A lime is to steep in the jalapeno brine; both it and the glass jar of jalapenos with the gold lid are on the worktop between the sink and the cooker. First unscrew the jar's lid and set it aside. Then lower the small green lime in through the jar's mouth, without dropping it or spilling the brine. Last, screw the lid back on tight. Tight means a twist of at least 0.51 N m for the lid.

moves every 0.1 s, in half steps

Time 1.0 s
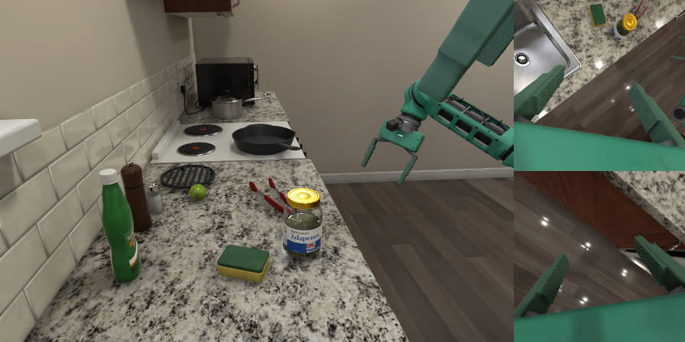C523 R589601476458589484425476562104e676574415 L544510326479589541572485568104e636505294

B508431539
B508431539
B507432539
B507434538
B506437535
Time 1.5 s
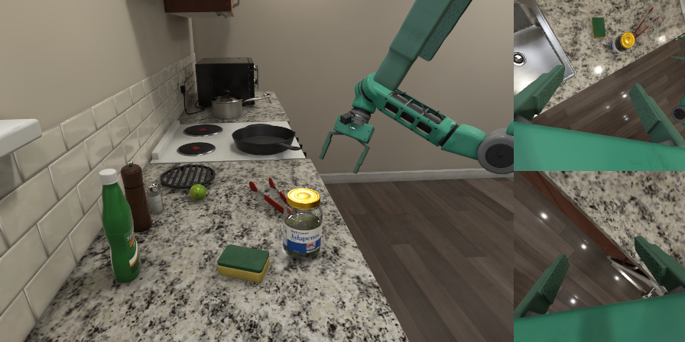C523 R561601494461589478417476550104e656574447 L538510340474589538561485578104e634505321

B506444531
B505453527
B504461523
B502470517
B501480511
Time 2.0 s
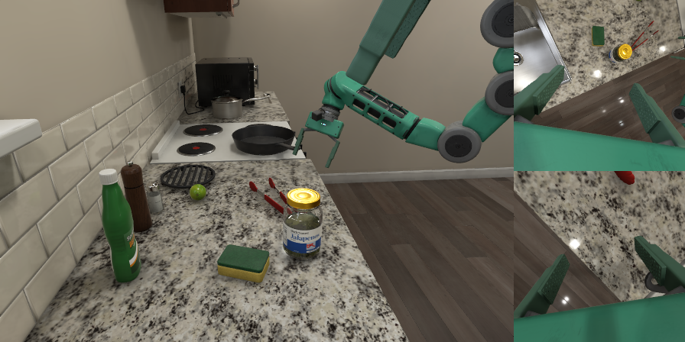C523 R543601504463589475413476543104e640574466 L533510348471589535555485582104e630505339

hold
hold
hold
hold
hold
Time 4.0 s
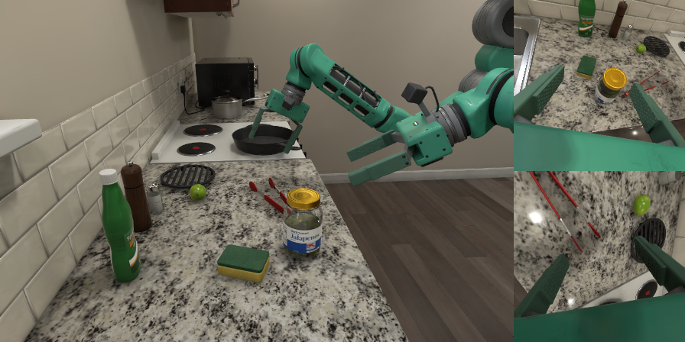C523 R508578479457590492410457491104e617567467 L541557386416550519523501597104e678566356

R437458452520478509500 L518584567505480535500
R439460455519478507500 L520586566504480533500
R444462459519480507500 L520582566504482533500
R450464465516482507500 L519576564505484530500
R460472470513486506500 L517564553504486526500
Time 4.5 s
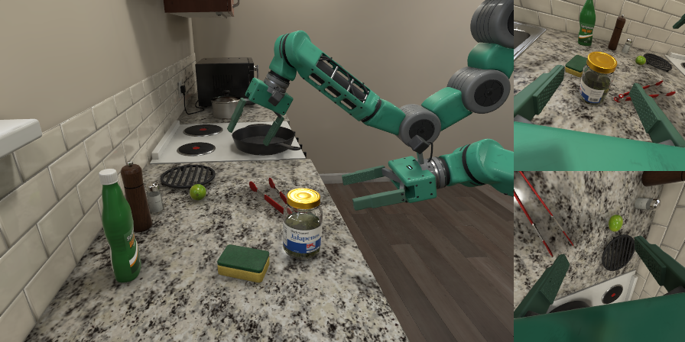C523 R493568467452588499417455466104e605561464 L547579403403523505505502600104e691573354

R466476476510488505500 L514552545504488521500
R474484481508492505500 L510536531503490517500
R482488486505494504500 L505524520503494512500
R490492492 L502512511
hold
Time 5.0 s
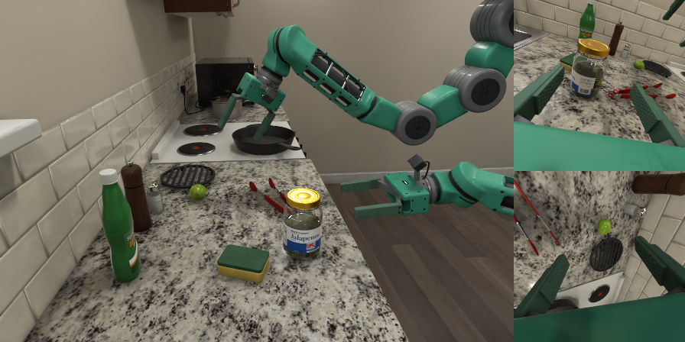C523 R488564464450586501421454459104e601558462 L549587410401512499499500600104e689576356

R500500500500500500500
hold
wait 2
L487508494
L472518489
L452528483
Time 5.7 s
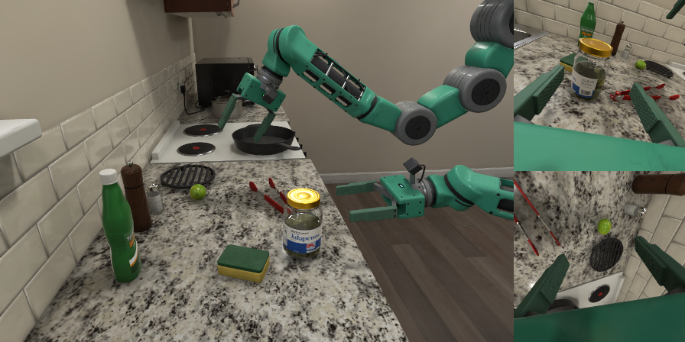C523 R488564464450586501421454459104e601558462 L545589408401512499499500600104e688576357

L442534482
L435530482
L435526486
L434516492
L437510497
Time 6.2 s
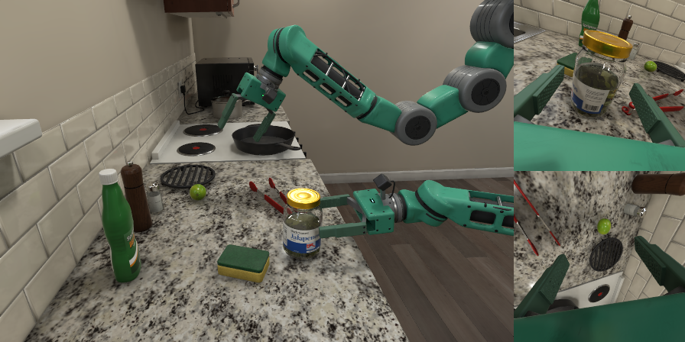C523 R488564464450586501421454459104e601558462 L531595405401512499499500600104e677575362

L439504500
L446504501
L460502499
L473504498
L486502500
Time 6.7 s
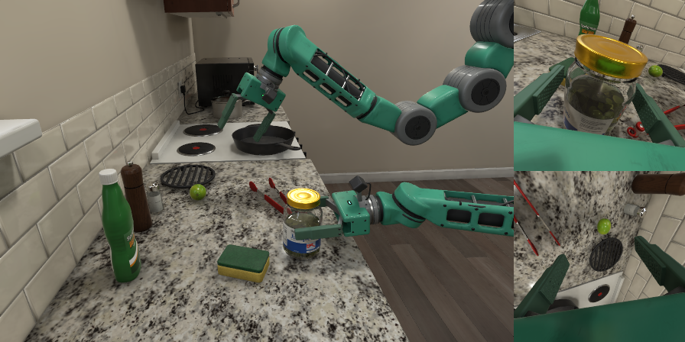C523 R488564464450586501421454459104e601558462 L518596405401512499499500600104e666571366

hold
hold
L503502501500500500462
hold
hold
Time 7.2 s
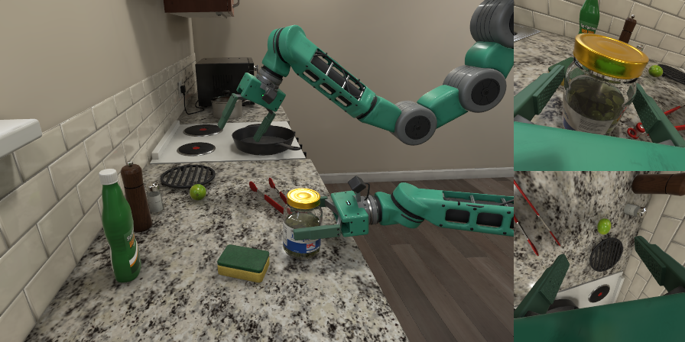C523 R488564464450586501421454459104e601558462 L518596405401512499499500600102e665571366

hold
hold
hold
hold
hold
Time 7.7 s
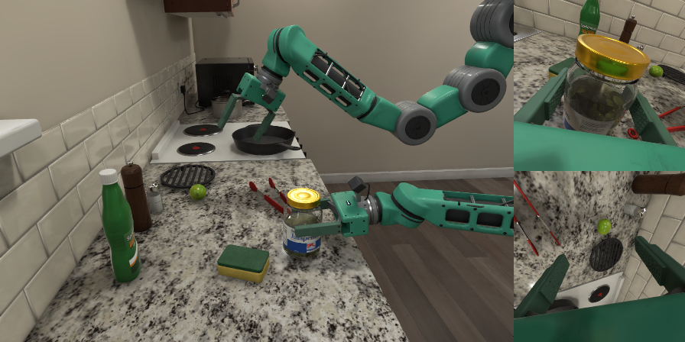C523 R488564464450586501421454459104e601558462 L518596405401512499499500600083e665571366

hold
hold
hold
hold
R509498485500500496500
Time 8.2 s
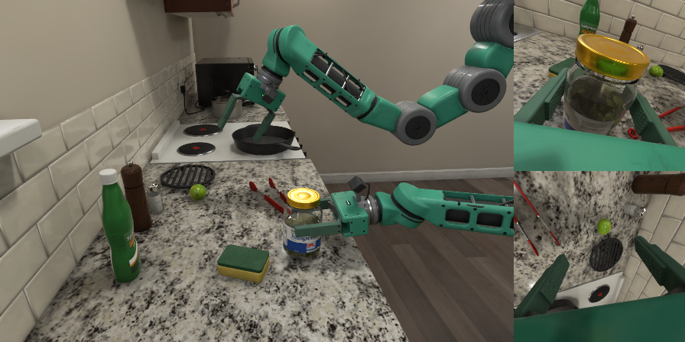C523 R488564464450586501421454459104e601558462 L518596405401512499499500600083e665571366

R521498466501500490492e496500486
R535494443500498486500e495496477
R546494427500498481487e495492473
R556492411500498477500e493486466
R559498402500500474483e495482461
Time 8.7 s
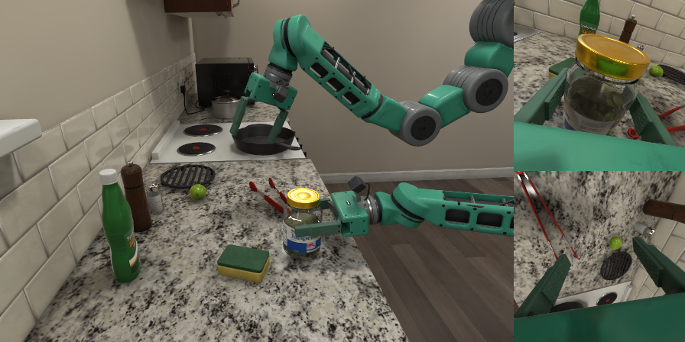C523 R499563446463593500415467459095e600557456 L518596405401512499499500600083e665571366

R563502397500500474500e501476460 Le500496500
R563510397499498472495e509468461 Le500500500
R564520399499498472500e517462466 Le500506500
R564528399499498472500
R560532404500498474500
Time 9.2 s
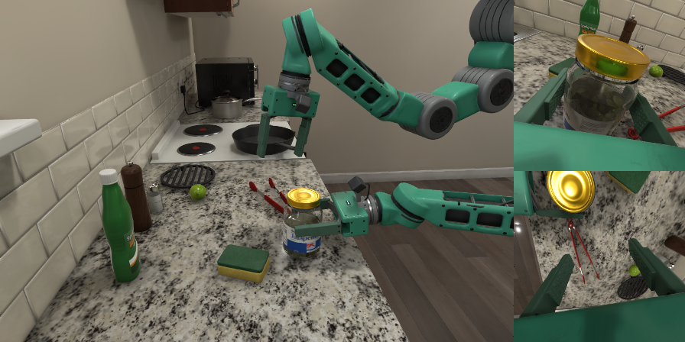C523 R514567421485599500410486458085e603550447 L518596405401512499499500600083e665571366

R555532414500498477500
R546528429500500481500
R538522443499500484500
R526516458500500488500
R516510473499498491500
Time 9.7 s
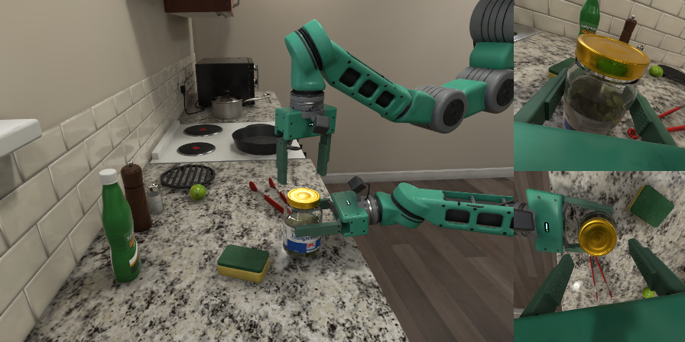C523 R524573406499600501410499457085e605545442 L518596405401512499499500600083e665571366

R509506488
hold
hold
hold
R500516500
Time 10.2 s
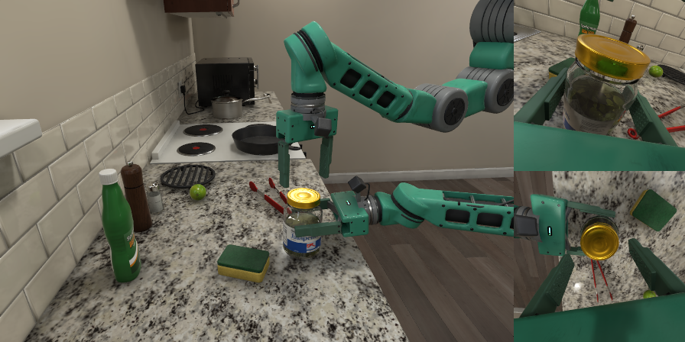C523 R524573405500600500410500457085e605544441 L518596405401512499499500600083e665571366

R500532500500500500497e507514503
R501546502e511516503
R501544502e512514504
R501540502e509512504
R500528500e508506502
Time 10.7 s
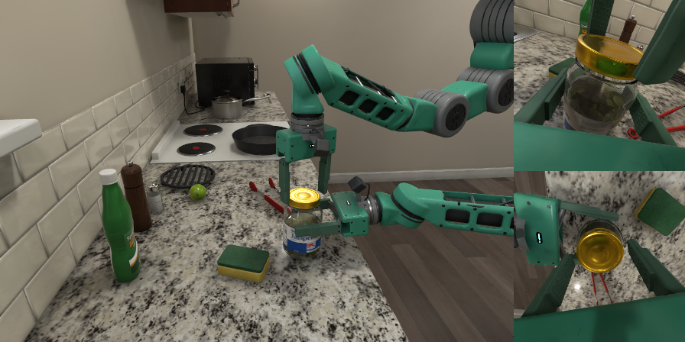C523 R524583405500600500410500457082e606547442 L518596405401512499499500600083e665571366

R500514500e506502501
Re503502501
hold
R501500502500500500472
hold
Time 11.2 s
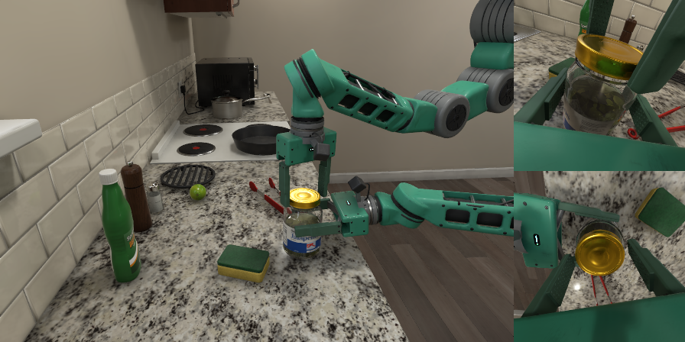C523 R524584405500600500410500457082e607548442 L518596405401512499499500600083e665571366

hold
hold
hold
R500500500
hold
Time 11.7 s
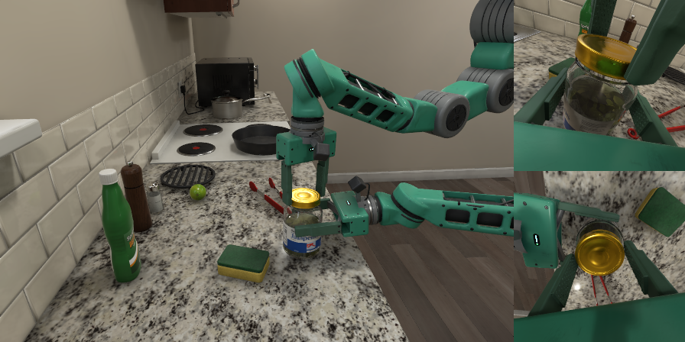C523 R524584405500600500410500457071e607548442 L518596405401512499499500600083e665571366

hold
hold
hold
hold
hold
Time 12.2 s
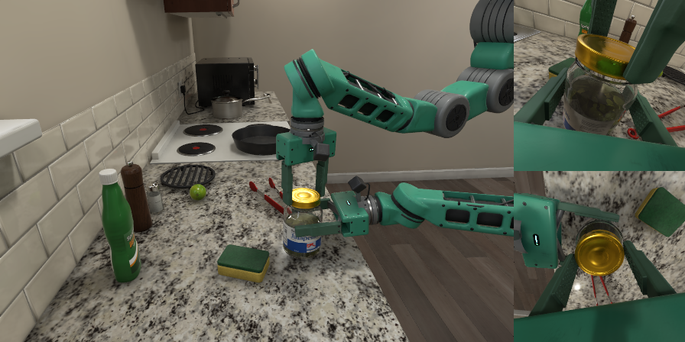C523 R524584405500600500410500457070e607548442 L518596405401512499499500600083e665571366

hold
hold
R500500500500482500500
R500500500500462500500
R500500500498436501500
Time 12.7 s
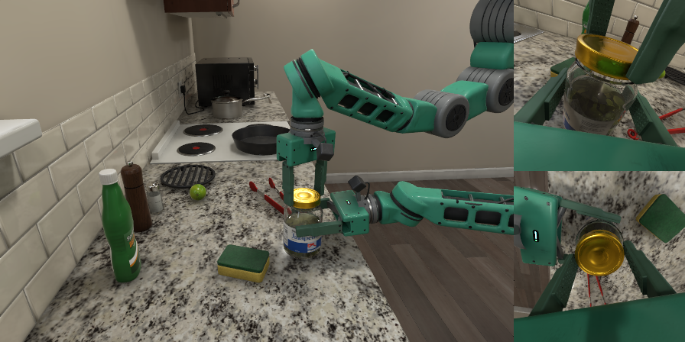C523 R524584405501600500416501445070e607548442 L518596405401512496496500600083e665571367

R500500500498418501500 L499500503
R500500500498398501500
R500500500500386500500
R500500500500378500500
R500500500500380500500
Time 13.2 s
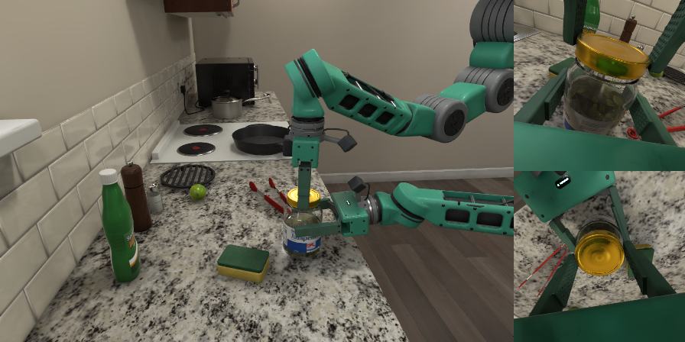C523 R524584405500600500492500400070e606550442 L518596405401512499499500600083e665571366

R500500500499382498500
R500498500499382498500e496504498
R500498500499380498500e499498498
R502500499500382500500
R501498497499382498500e500494500 Le500502500
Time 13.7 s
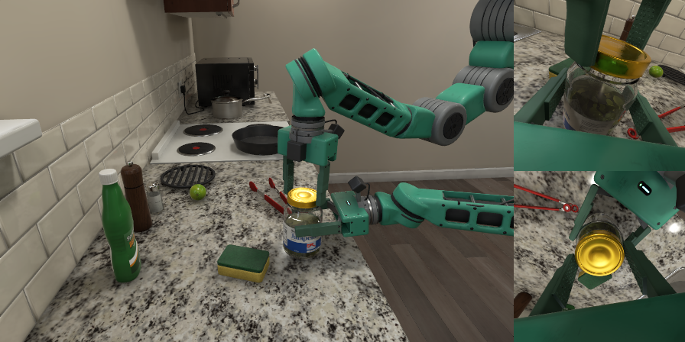C523 R524584405499600500580501441070e606552442 L518596405401512499499500600083e665571366

R501498497501382497500
R502498499499380498500e499494498
R502498499499380498500
R502498499501380497500e499490498 Le500500500
R501498497502380499500
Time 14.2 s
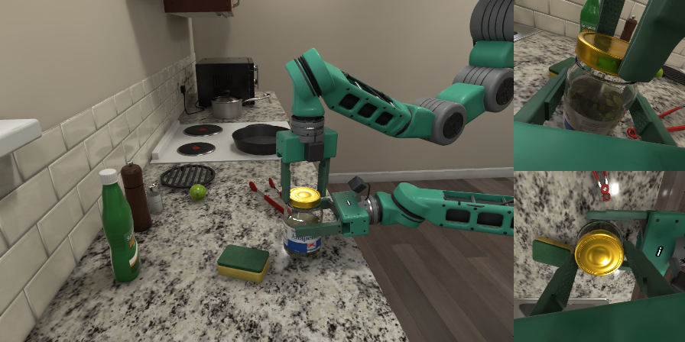C523 R524584405499600500596501528070e606552442 L518596405401512499499499600083e665571366

R502498499502382499500e497494499
R502498499502382499500e499492498 Le498498501
R500498500502380499500
R500498500502380499500e497494499 Le498502501
R500498500502380499500
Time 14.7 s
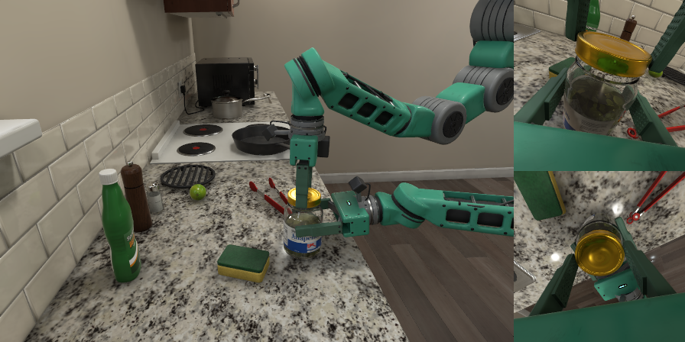C523 R524584405500600499516501599070e606552442 L518596405401512499499499600083e665571366

R501498502503384501500e498498497
R501498502503394501500
R501498502503408501500e502494499 Le498500501
R500496500503430501500
R500494500503450501500
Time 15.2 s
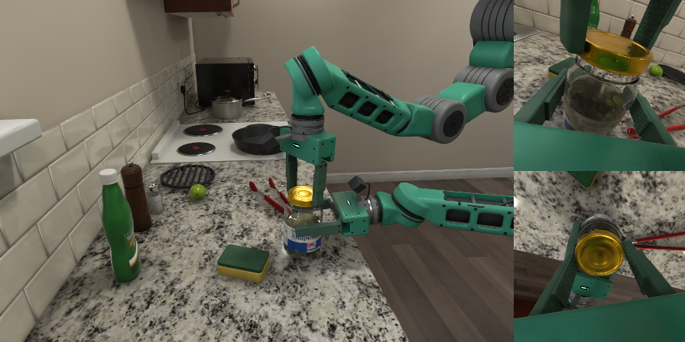C523 R524583405500600500441500581070e606551442 L518596405401512499499500600083e665571366

R500496500500474500500
hold
hold
hold
R500492500500506500500
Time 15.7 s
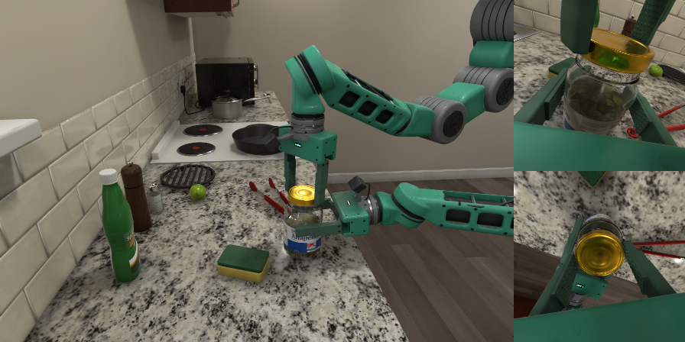C523 R524583405500600500435500576070e606551442 L518596405401512499499500600083e665571366

R500480500500514500500e500478500 Le500502500
R499468503500524500500e501464502 Le500504500
R500464507500532500500e502458503 Le502504499
R501468516500538500500e505460508 Le502502499
R501476528500540500500e510464513 Le500502500
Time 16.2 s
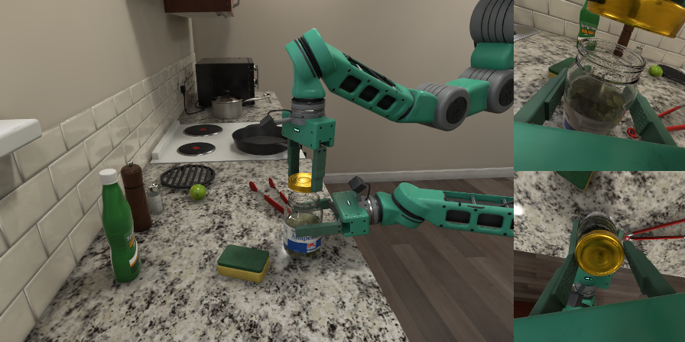C523 R524575407500600500456500590070e606543442 L518596405401512499499500600083e665572366

R500490542500540500500
R502500553500542500500
R503506557502542499500
R501506558502542499500
R500506557500542500500
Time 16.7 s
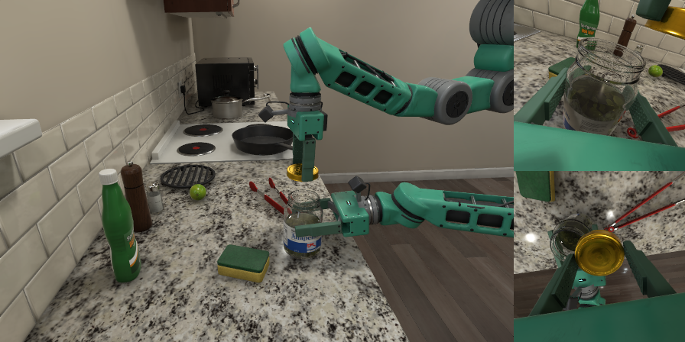C523 R525576420500600500491500600070e610541448 L518596405401512499499500600083e665572366

R502506556500542500500
R502506556500542500500
R502506556500542500500
R502506556500542500500
R502506556502542499500
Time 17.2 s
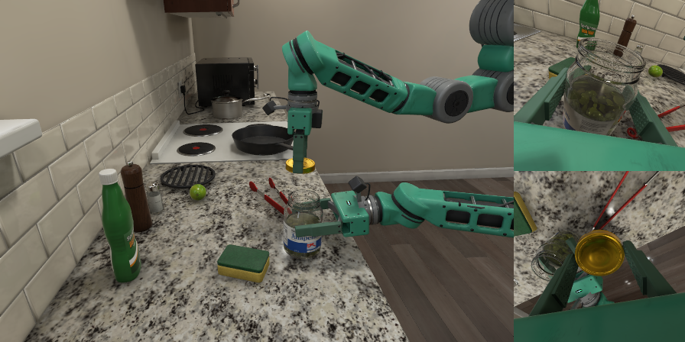C523 R525577434500600500527500596070e614542453 L518596405401512499499500600083e665572366

R500506557502542499500
R501506558500542500500
R503506557500540500500
R502506556500542500500
R502508556500542500500
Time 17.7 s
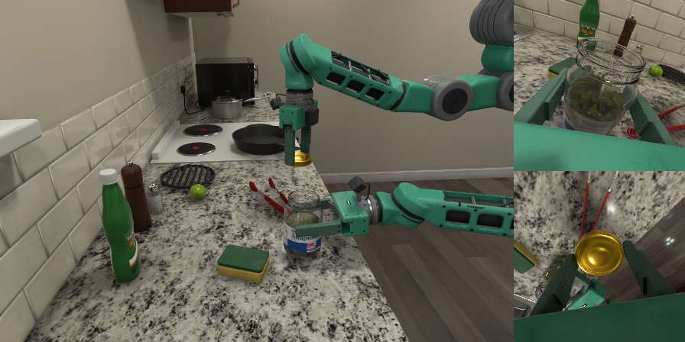C523 R526579448500600500560500580070e616541457 L518596405401512499499500600083e665572366

R502508556500542500500
R502512556501542502500
R501516554503542501500
R501522551502540499500
R501524551500542500500
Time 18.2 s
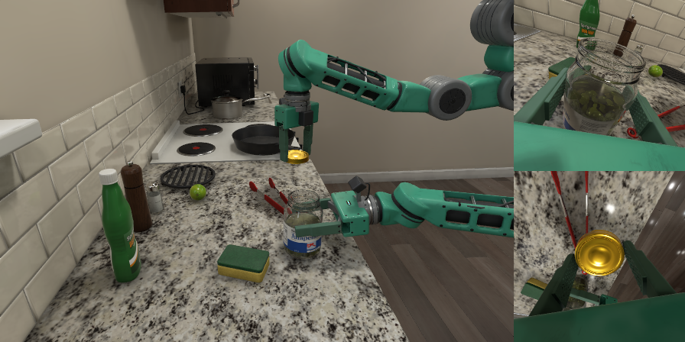C523 R526583461500600500584500554070e618542461 L518596405401512499499500600083e665572366

R501526551500542500500
R503526550500542500500
R501524551500542500500
R501526551501542502500
R500526549501542502500
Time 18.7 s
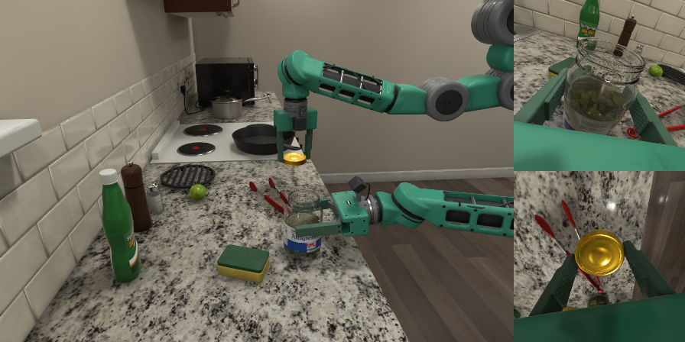C523 R527589474500600500598500519070e619543464 L518596405401512499499500600083e665572366

R500524549500540500500
R501524551500540500500
R502526553500542500500
R503526550500542500500
R502526548500542500500
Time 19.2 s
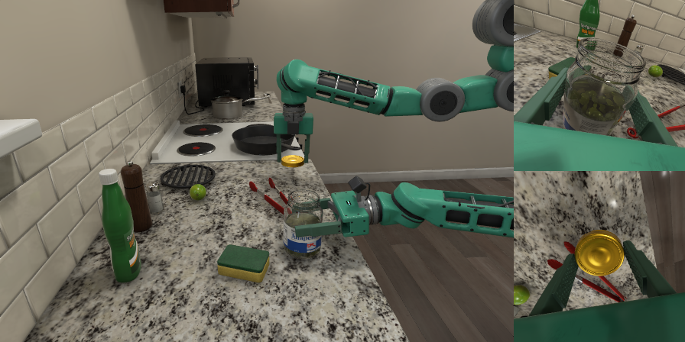C523 R527596486500600499599500484070e619544467 L518596405401512499499500600083e665572366

R501524551503542501500
R501526551503542501500
R501526551501542502500
R501524551500542500500
R502526548500540500500
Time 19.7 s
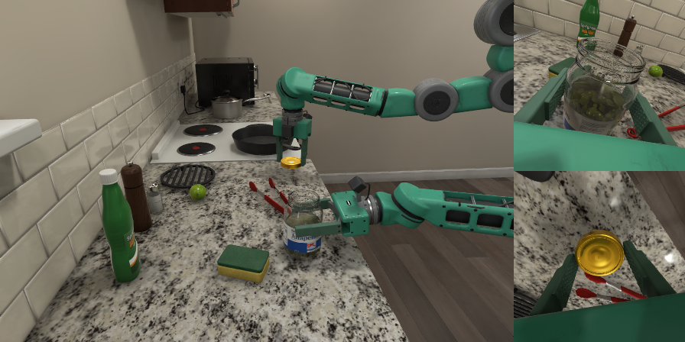C523 R528602499501600500586500449070e618545470 L518596405401512499499500600083e665572366

R501524539500538500500
R502524529501532502500
R501522521501526502500
R498522513500522500500
R500526507500522500500
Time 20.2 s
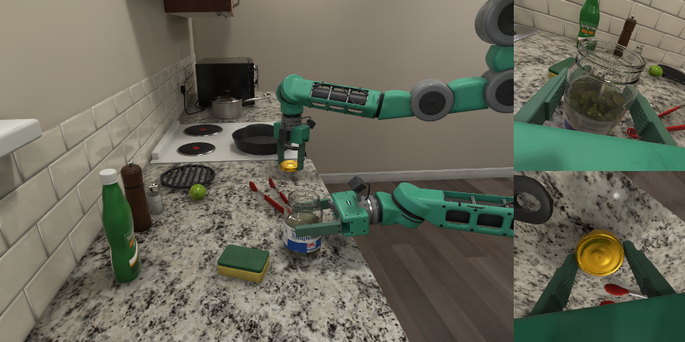C523 R528608505500600500571500430070e617546472 L518596405401512499499500600083e665572366

R499528503500522500500
R500528500500520500500
R500524500500520500500
R500522500500518500500
R500516500500512500500
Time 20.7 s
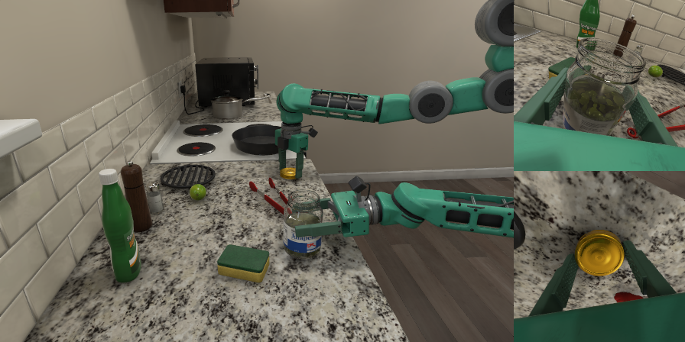C523 R528615505500600500558500418070e617547472 L518596405401512499499500600083e665572366

R498508501500506500513
hold
R500502500
hold
hold
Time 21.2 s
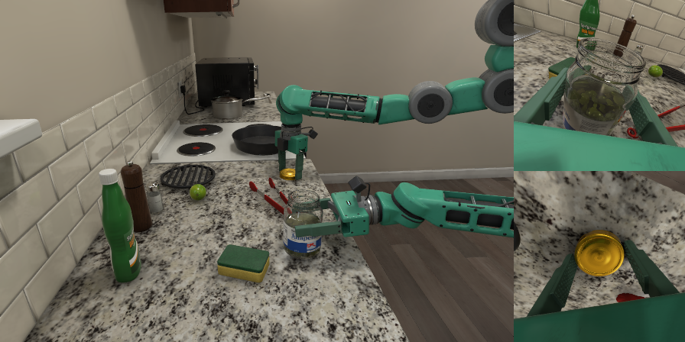C523 R528615505500600500557500418077e616547472 L518596405401512499499500600083e665572366

hold
hold
hold
hold
hold
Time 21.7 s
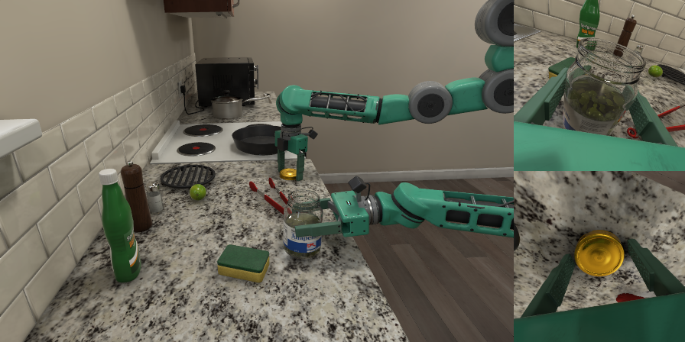C523 R528615505500600500557500418083e616547473 L518596405401512499499500600083e665572366

R500492500500494500500
R500482500500488500500
R500470500500478500500
R497464499501470502500
R493462497501464502500
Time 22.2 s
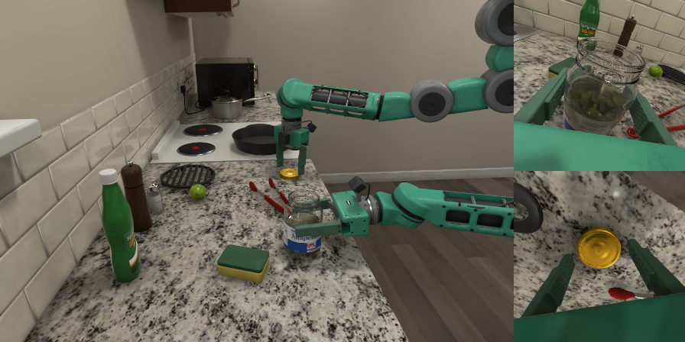C523 R528609505500600500570501428083e617546472 L518596405401512499499500600083e665572366

R486464492501462502497
R477470486505460504500
R468476482506460506500
R463486478507462507500
R457486477507462507500
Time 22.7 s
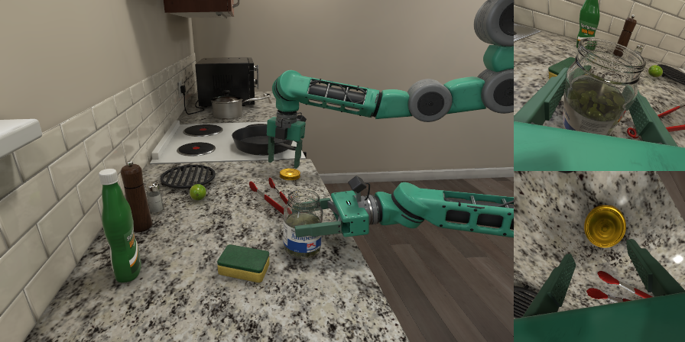C523 R521603501495600504589506455080e615546471 L518596405401512499499500600083e665572366

R458488474508462509500
R457486473508460509497
R458490474508462509500
R458488474508462509500
R458488474507462507500
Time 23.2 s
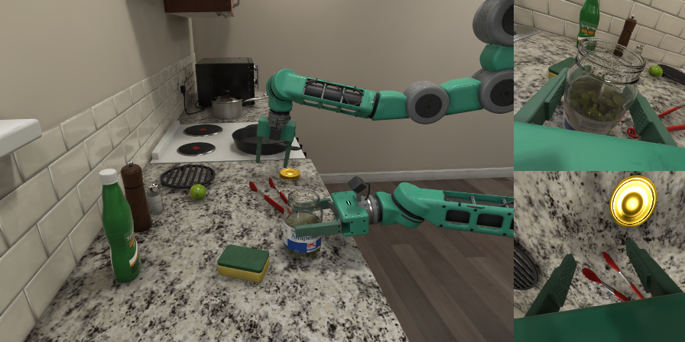C523 R511601495487599507598514485077e612547469 L518596405401512499499500600083e665572366

R457488473507460507497
R457488473508462509500
R460488473508462509500
R459488472508462509500
R455488474508460509500
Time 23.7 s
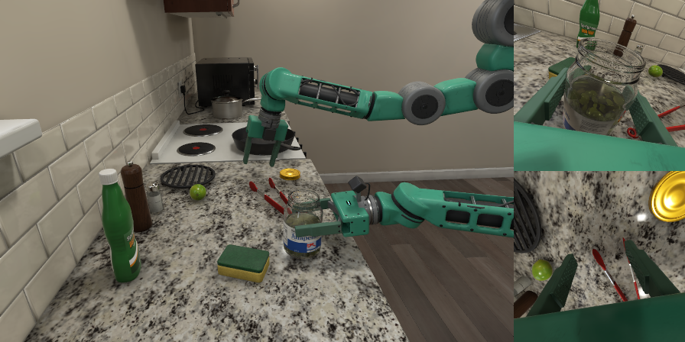C523 R500597487476597508595521523074e608547468 L518596405401512499499500600083e665572366

R457492473510462508500
R458494474513462506497
R458496474516464507500
R457500473516464507500
R458500474517466508500
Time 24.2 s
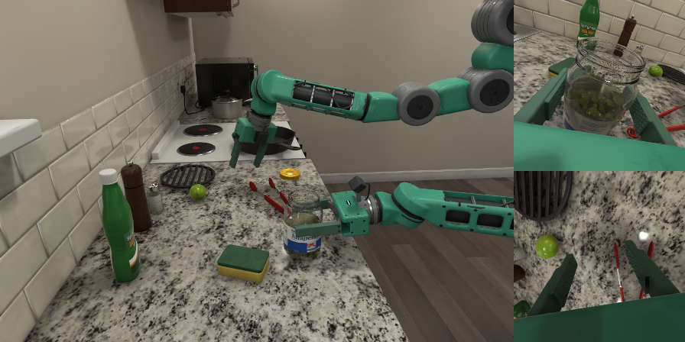C523 R490596481470595510583521551074e603547466 L518596405401512499499500600083e665572366

R458500474519464507500
R458500474519464507500
R457500473518464506500
R457500473516466507500
R457500473517464508500
